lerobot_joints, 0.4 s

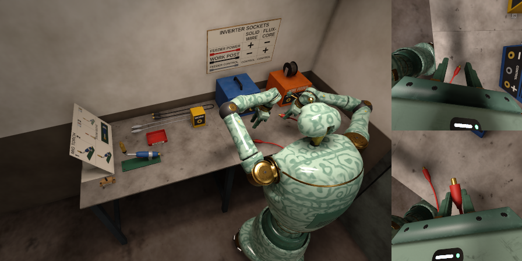R joints 97 57 -78 122 -120 90 -8, 488 -178 989, 27 31 -91, 73 -68 -1, 23. L joints 128 13 -103 99 -113 120 -65, 454 69 1037, 7 32 -95, 97 -26 -2, 40. Torso joints 261. Base. Camera -344 649 2020, 65 -18 -74, -30 -95 -3
{"right_j1.pos": 97.4, "right_j2.pos": 56.7, "right_j3.pos": -77.9, "right_j4.pos": 121.6, "right_j5.pos": -120.4, "right_j6.pos": 90.1, "right_j7.pos": -8.2, "right_grip.pos": 21, "left_j1.pos": 127.6, "left_j2.pos": 12.6, "left_j3.pos": -103.2, "left_j4.pos": 99.1, "left_j5.pos": -112.8, "left_j6.pos": 120.4, "left_j7.pos": -64.9, "left_grip.pos": 36, "t1.pos": 261.2, "forward.pos": 0.0, "left.pos": 0.0, "turn_left.pos": 0.0}

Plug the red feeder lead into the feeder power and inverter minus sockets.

{"right_j1.pos": 99.9, "right_j2.pos": 70.2, "right_j3.pos": -75.1, "right_j4.pos": 124.4, "right_j5.pos": -120.0, "right_j6.pos": 95.4, "right_j7.pos": -5.2, "right_grip.pos": 0, "left_j1.pos": 118.5, "left_j2.pos": -0.5, "left_j3.pos": -106.5, "left_j4.pos": 88.7, "left_j5.pos": -116.9, "left_j6.pos": 115.9, "left_j7.pos": -58.9, "left_grip.pos": 36, "t1.pos": 260.7, "forward.pos": 0.0, "left.pos": 0.0, "turn_left.pos": 0.0}
